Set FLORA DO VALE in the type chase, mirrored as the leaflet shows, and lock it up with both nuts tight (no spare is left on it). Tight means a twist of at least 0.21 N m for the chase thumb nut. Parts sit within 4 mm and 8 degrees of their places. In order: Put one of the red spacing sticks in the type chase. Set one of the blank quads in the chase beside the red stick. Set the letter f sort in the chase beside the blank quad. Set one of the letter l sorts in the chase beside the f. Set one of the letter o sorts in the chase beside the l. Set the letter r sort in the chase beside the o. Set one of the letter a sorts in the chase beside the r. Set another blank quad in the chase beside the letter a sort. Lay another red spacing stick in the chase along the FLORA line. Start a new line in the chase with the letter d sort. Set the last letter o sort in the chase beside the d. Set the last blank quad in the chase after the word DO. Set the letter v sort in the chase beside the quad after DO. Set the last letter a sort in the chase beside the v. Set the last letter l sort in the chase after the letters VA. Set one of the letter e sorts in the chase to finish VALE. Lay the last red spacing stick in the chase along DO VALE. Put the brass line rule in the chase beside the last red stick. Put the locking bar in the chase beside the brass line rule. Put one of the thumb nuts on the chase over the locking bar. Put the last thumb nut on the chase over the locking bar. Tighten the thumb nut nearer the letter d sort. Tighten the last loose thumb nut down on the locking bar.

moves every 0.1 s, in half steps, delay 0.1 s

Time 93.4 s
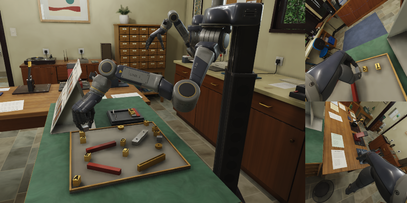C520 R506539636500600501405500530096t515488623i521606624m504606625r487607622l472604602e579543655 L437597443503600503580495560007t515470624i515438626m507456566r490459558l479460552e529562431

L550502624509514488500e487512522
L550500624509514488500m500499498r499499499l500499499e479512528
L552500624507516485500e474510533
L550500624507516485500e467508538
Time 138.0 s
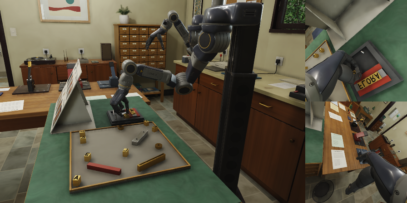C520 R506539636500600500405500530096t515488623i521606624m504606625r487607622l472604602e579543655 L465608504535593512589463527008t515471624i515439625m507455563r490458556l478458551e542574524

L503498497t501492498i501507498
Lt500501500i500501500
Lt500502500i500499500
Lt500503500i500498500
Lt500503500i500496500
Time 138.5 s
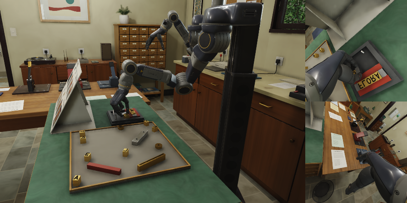C520 R506539636500600500405500530096t515488623i521606624m504606625r487607622l472604602e579543655 L465608504535593512589463527010t516472624i515438626m507455563r490458556l478458551e542574523

L502496498t500504500i500493500m500500502r500501502l500501501
L502488498t500502500m500503504r500503503l501502505
L500478500i500497500m500501507r500502506l500501504
L502460498500498500500m500500506l501502504
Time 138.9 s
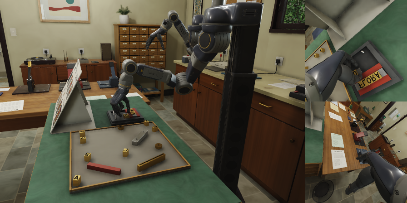C520 R506539636500600500405500530096t515488623i521606624m504606625r487607622l472604602e579543655 L465607504535593512589463527017t516476624i515431626m507456565r490459558l478460552e541574524

L505446495500492502500m500499506r500500503l500501504
L518456484501472506500m500500505r500500502l501501504e506490518
L532476474500448510500m500500502r500500502l500499503e534502514
L546490467496426516500m499500502r500500502l500500502e560514507
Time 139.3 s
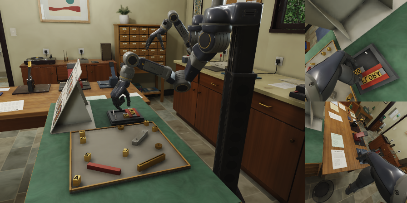C520 R506539636500600500405500530096t515488623i521606624m504606625r487607622l472604602e579543655 L467598503531594516587465536017t516476624i515431626m507457572r490460563l478461558e540571526

L556496461494412517500r500500502l500500501
L560500460490408516500r500500502
L558500462488406516500
L555500465485406513500t499500500
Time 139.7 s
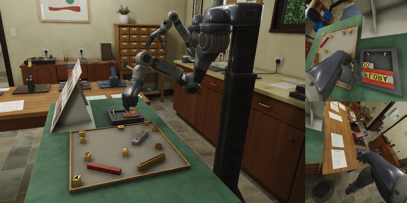C520 R506539636500600500405500530096t515488623i521606624m504606625r487607622l472604602e579543655 L477597495506597523552477582017t516476624i515431626m506457574r490460565l478461559e555575527

L555500467482406508500
L552504469480406506500e510478527
L550508468481410504500e496450554
L540524476484426500500e488448555
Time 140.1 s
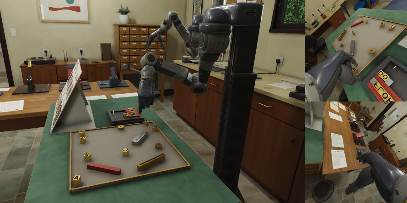C520 R506539636500600500405500530096t515488623i521606624m504606625r487607622l472604602e578543655 L487597488486599510494489599017t515476624i515431626m506457574r490460566l478461559e562574529

L530536484488448497500e486472526
L517530489494472499500e490494506
L506516493498488500500
L502506498
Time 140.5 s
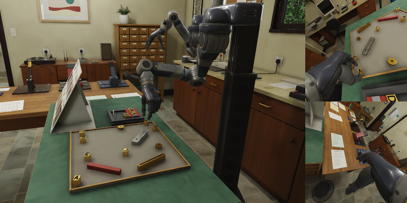C520 R506539636500600500405500530096t515488623i521606624m504606625r487607622l472604602e578543655 L494603483485598491447500585017t515476624i515431626m506457574r490460566l478461559e561567536

hold
hold
hold
L500506498
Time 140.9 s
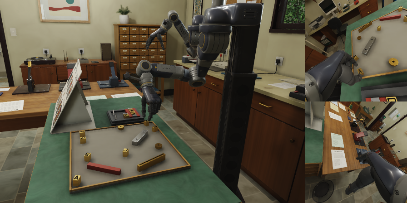C520 R506539636500600500405500530096t515488623i521606624m504606625r487607622l472604602e578543655 L495604483485598491445500584017t515476624i515431626m506457574r490460566l478461559e560567536

L500514498500496500500
L500522498500492500500
L502526498500492500500
L502518498500494500500
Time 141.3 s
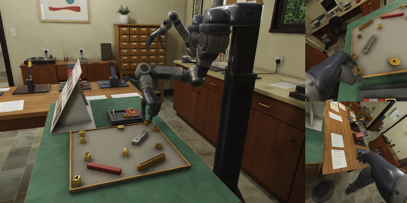C520 R506539636500600500405500530096t515488623i521606624m504606625r487607622l472604602e578543655 L494607483486598490442500582017t515476624i515431626m506457574r490460566l478461559e560568536

L501508496
hold
L502500498
hold
hold
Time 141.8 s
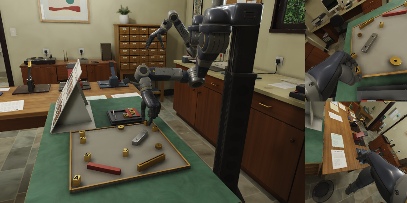C520 R506539636500600500405500530096t515488623i521606624m504606625r487607622l472604602e578543655 L494609483486598490441500581017t515476624i515431626m506457574r490460566l478461559e559568535

Lt500496500i499505500
Lt500495500i499506500
Lt500495500i500506500
Lt500496500i501507500
Lt500496500i501507500
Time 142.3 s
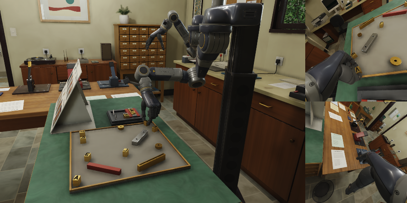C520 R506539636500600500405500530096t515488623i521606624m504606625r487607622l472604602e578543655 L494609483486598490441500581010t515472624i515435626m506457574r490460566l478461559e559568535

Lt500499500i500504499
Lt501494498i501508497m500500499r500500499l501500499
Lt501488496i502512495m500500497r500500497l501500497
L500498498t502484495i503515495
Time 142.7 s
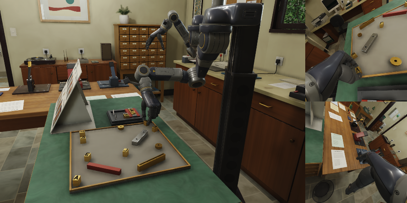C520 R506539636500600500405500530096t515488623i521606624m504606625r487607622l472604602e578543655 L495609483486598489441500581009t515472625i515438626m506457574r490460566l478461559e559568535

L500490498i502513496m500500497r500500497
L502478498i502514496m500500497r500500497l501500497
L502458498m500500497e492478517
L500444500500504500500i502515495m500500497r500500497e489460530
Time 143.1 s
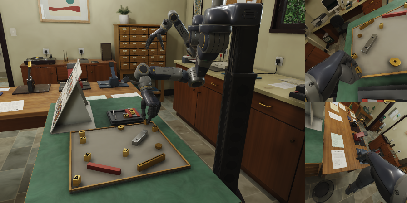C520 R506539636500600500405500530096t515488623i521606624m504606625r487607622l472604602e578543655 L494607483486598489441500581008t515470624i516439626m506456571r490460562l479461556e559567536

L492452506502520500500m500500497r500499497l500500498e503470525
L480470514503540503500e521494507
L468486526505564503500m500500497r500499498l500499498e539512492
L458496534508582502500e544526479
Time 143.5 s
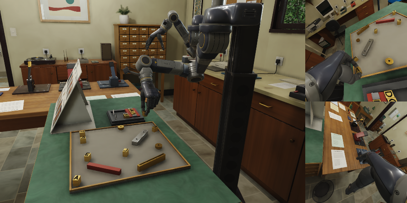C520 R506539636500600500405500530096t515488623i521606624m504606625r487607622l472604602e578543655 L492597485484599493454499589008t515470624i515439626m506456567r490460559l479461553e560562540

L453500537510592502500m500500497r499499498e536536467
L450498538510594500500e519534469
L448498540511594498500m500499498r499499499l500499499
L446500539511596496500
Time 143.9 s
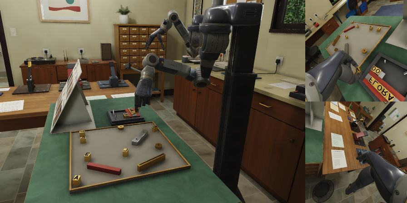C520 R506539636500600500405500530096t515488623i521606624m504606625r487607622l472604602e578543655 L482597494485598511519492598008t515470624i515439626m506456564r490459557l479460552e567569534

L446502539509596496500
L448504540507592495500r500498499l500499499
L453514537507580495500
L463520529505566495500
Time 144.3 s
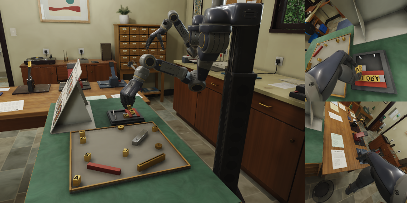C520 R506539636500600500405500530096t515488623i521606624m504606625r487607622l472604602e578543655 L470598504503597522578484560008t515470624i515439626m506455563r490458556l478459551e558572531

L478514516503540497500
L492506506502516498500
L500500502502506500500
hold
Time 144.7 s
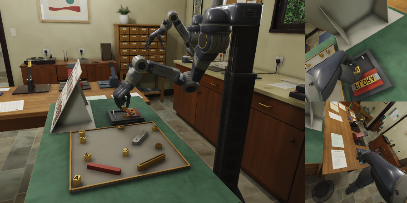C520 R506539636500600500405500530096t515488623i521606624m504606625r487607622l472604602e578543655 L465601508513597521593480531008t515470624i515439626m506455563r490457556l478458550e551573529

hold
hold
L500508498503496503500
L501518496503494505500
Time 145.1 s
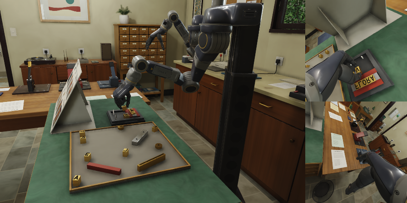C520 R506539636500600500405500530096t515488623i521606624m504606625r487607622l472604602e578543655 L465601508513597522593481530008t515470624i515439626m506455563r490457556l478458550e551573528

L503518497503496505500
L503514497503496505500e513504497
L503508495e508500500
L503504495
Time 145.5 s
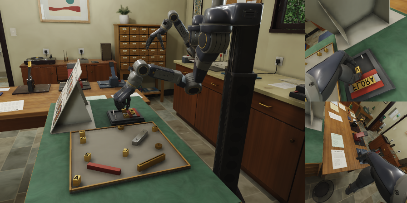C520 R506539636500600500405500530096t515488623i521606624m504606625r487607622l472604602e578543655 L465605508509597525593483533008t515470624i515439626m506455563r490457556l478458550e554575527

L503510495
L503516497
L503512497
L502506498
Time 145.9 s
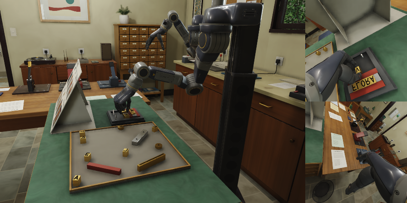C520 R506539636500600500405500530096t515488623i521606624m504606625r487607622l472604602e578543655 L465607507509597524593483533008t515470624i515439626m506455563r490457556l478458550e555576526

L502502498
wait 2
Lt500493499i501507498
L503502497t500499500i500500501
Lt500502500i500499500
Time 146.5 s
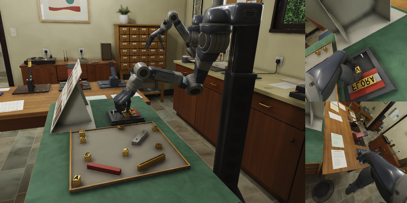C520 R506539636500600500405500530096t515488623i521606624m504606625r487607622l472604602e578543655 L465607507509597524593483533008t515470624i515439626m506455563r490457556l478458550e555576526

Lt500503500i500498500
Lt500505500i500497499
L502500498t499507500i499493499m500500502r500501502l500501501
L502490500t499507500i500494499m500500504r500504504l501502505
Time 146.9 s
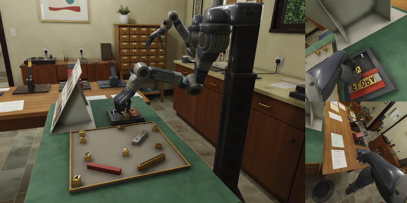C520 R506539636500600500405500530096t515488623i521606624m504606625r487607622l472604602e578543655 L465607507509597525593483534011t516472624i515436626m506455563r490457556l478458550e555576526

L502476498t499506500i500497499m500501504r500501505l500501504
L502458492t499500500m500501507r500501503l501502504
L499448479500496500500t500497500i500501500m500500504r500499505l500501504
L493460447498486502500m500499504l501501504
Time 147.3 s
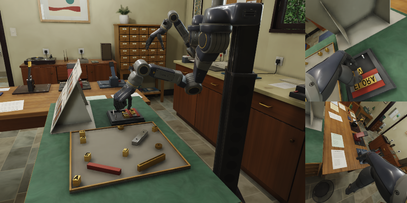C520 R506539636500600500405500530096t515488623i521606624m504606625r487607622l472604602e578543655 L465602507509597524593483534021t515479624i515430625m506456568r490459560l478460555e554574527

L489482411493478503500m500500502l500499503e460492497
L485494384494472501500m500500502r500500502l501500502e449494491
L484498369494468501500m500500502e437494480
L483500365491468502500m500500502e434494473
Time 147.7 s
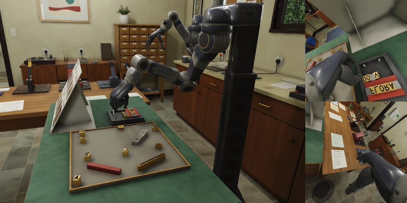C520 R506539636500600500405500530096t515488623i521606624m504606625r487607622l472604602e578543655 L462597489504597522587485548017t515476624i515430625m506456572r490459564l478461559e544572527

L481500365491468502500r500501501e431490468
L481498367492466500500e428486463
L481498365492466500500m500500501e428484457
L481500365490466500500e427482449
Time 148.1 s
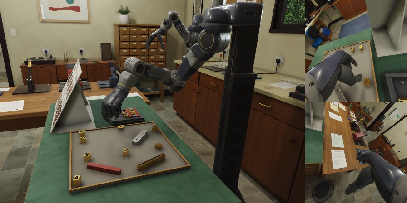C520 R506539636500600500405500530096t515488623i521606624m504606625r487607622l472604602e579543655 L458597460499599517572489569017t515476624i515431625m506456574r490460566l479461560e528570520

L481500367490466500500e431478443
L481500367492466498500e432474436
L481500365492466498500e436470428
L479498364490466498500e442468419
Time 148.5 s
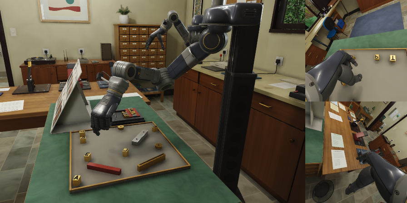C520 R506539636500600500405500530096t515488623i521606624m504606625r487607622l472604602e579543655 L453597430497599511552492585017t515476624i515431625m506456574r490460566l479461560e512565507

L479498366490466498500e448466410
L478500368492466498500e456464402
L480504370493468496500e466462394
L482518387493472496500
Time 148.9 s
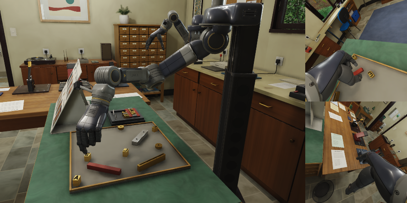C520 R506539636500600500405500530096t515488623i521606624m504606625r487607622l472604602e579543655 L449597400498600505528496596017t515476624i515431625m506456574r490460566l479461560e500557487

L485532413492478498500
L491532451496486501500
L496524483498494502500
L496512499
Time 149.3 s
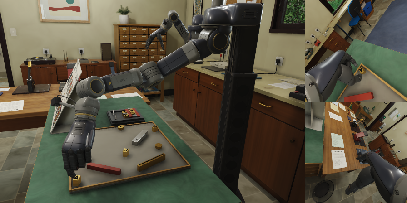C520 R506539636500600500405500530096t515488623i521606624m504606625r487607622l472604602e579543655 L446603380501600501511499599017t515476624i515431625m506456574r490460566l479461560e498552467

hold
hold
hold
hold
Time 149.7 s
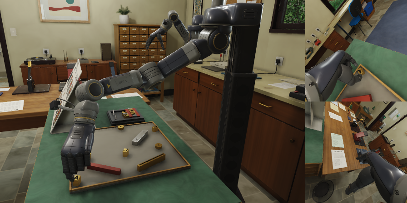C520 R506539636500600500405500530096t515488623i521606624m504606625r487607622l472604602e579543655 L445604379500600500511500599017t515476624i515431625m506456574r490460566l479461560e498552467

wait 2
L502498502
hold
L504498501
hold
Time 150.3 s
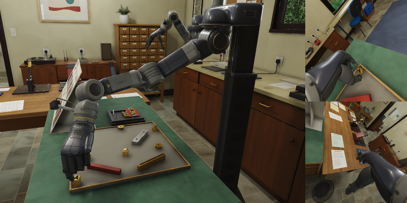C520 R506539636500600500405500530096t515488623i521606624m504606625r487607622l472604602e579543655 L445604380500600500511500599017t515476624i515431625m506456574r490460566l479461560e498552467

hold
L502506500500498500500
L502512500500496500500
L502520498500494500500
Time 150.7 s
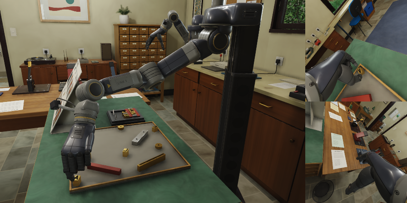C520 R506539636500600500405500530096t515488623i521606624m504606625r487607622l472604602e579543655 L445605380500600500510500599017t515476624i515431625m506456574r490460566l479461560e499553467

L504522499500494500500
L504514499500496500500
L502504498
hold
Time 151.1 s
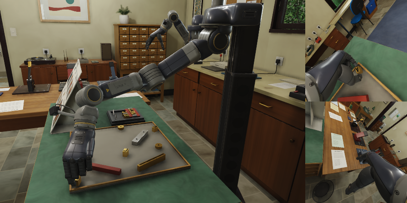C520 R506539636500600500405500530096t515488623i521606624m504606625r487607622l472604602e579543655 L446609380501600500506500600017t515476624i515431625m506456574r490460566l479461560e499554466

hold
Lt500497500i500503500
L502498500t500496500i500504500
Li500504500
Lt500497500i500504500
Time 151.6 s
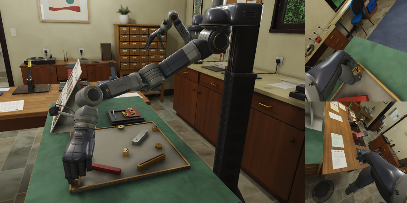C520 R506539636500600500405500530096t515488623i521606624m504606625r487607622l472604602e579543655 L446609380500600500506500600014t515474624i515433625m506456574r490460566l479461560e499554465

Lt500497500i500504500
Lt500497500i500504500
Lt500501500i500501500
Lt500496499i500505498m500500499r500500499l500500499
Lt501490498i502510497m500500497r500500497l500500498
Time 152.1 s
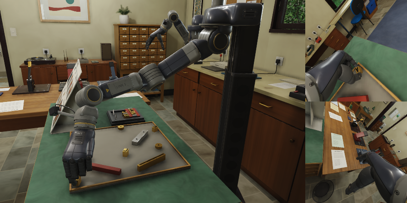C520 R506539636500600500405500530096t515488623i521606624m504606625r487607622l472604602e579543655 L446609380500600500506500600010t515471624i515436626m506456574r490460566l479461560e499554466

Lt501486496i502513495l501500497
L502498500i502512496m500500497r500500497
L502490500t501487496i502513496m500500497r500500497l501499497
L502478500m500500497r500500497
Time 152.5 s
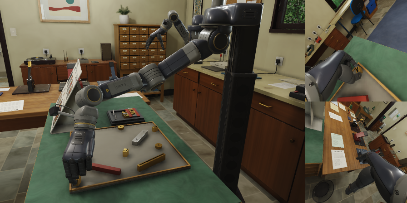C520 R506539636500600500405500530096t515488623i521606624m504606625r487607622l472604602e579543655 L446609380501600500506500600007t515470624i516438625m506456571r490460563l479461557e499554466

L502456500m500500497r500500497l500500498
L505442507m500500497r500500497l500500498
L505452532502508500500e489492541
L509470559502516500500m500500497r500499497l500499498e495506567
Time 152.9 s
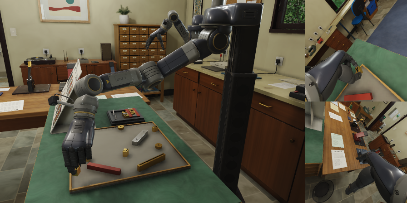C520 R506539636500600501405500530096t515488623i521606624m504606625r487607622l472604602e579543655 L446599381500600500507500600007t515469624i516438625m507456567r490460559l479460554e498552468

L514486593504524499500
L518494619505530497500m500500497l500499498
L520498630505534497500
L520500632507534497500m500499498r499499499l500499499e542532598
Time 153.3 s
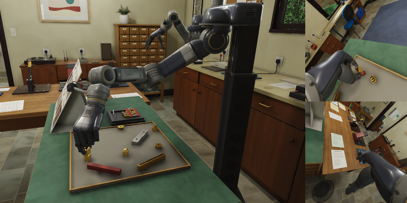C520 R506539636500600501405500530096t515488623i521606624m504606625r487607622l472604602e579543655 L449597403501600503526497596007t515469624i516438625m507456564r490459557l479459552e500556487

L520500632507534497500e547526591
L519502633507536497500e556526580
L519502633507536495500r500498499e562526571
L520500632507534495500e564522564
